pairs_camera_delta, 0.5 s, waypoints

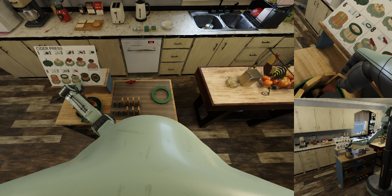R -552 -29 916, -2 45 89, -38 -83 41, 1, tips 19 41 148, 22 68 151, 8 54 76, -14 52 67. Base. Camera 1743, 0 -50 -87

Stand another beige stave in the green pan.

position x=+17 y=-14 z=-28 rotation rx=+0.0 ry=-1.7 rz=-2.9 grip=+10 thumb thumb_x=+0 thumb_y=-7 thumb_z=+0 index index_x=-1 index_y=+8 index_z=+0 middle middle_x=+0 middle_y=+0 middle_z=+5 ring ring_x=+0 ring_y=-3 ring_z=+7 | base forward=+0 left=+0 turn_left=+0.0
